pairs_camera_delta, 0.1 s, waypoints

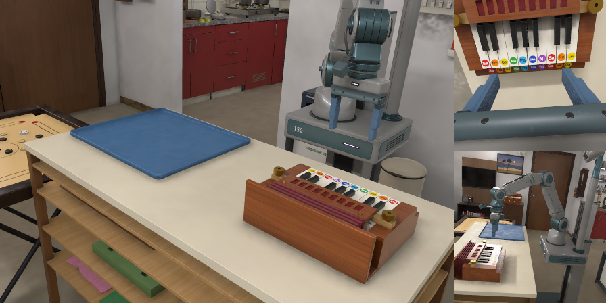R 283 -51 959, -5 92 38, -73 -30 61, 86. Base. Camera 551, 4 -92 -39

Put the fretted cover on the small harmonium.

position x=+17 y=-23 z=+11 rotation rx=+0.8 ry=+0.2 rz=-0.1 grip=+18 | base forward=+0 left=+0 turn_left=+0.0
